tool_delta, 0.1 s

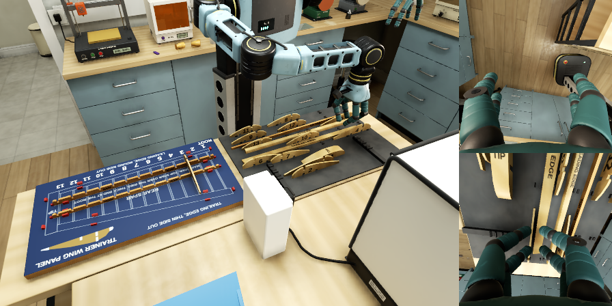R 365 545 781, -1 100 0, -50 -1 87, 11, tips 19 -13 131, 19 13 131, -19 14 131, -19 -14 131. L 670 372 1199, 0 100 0, -83 0 -55, 112, tips 19 66 131, 19 -66 131, -19 -66 131, -19 66 131. Base. Camera 1482, -2 66 75, 100 3 0

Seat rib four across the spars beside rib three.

R456489500501499515500t500500500i500500500m500500500r500500500 L500500500 B500500500
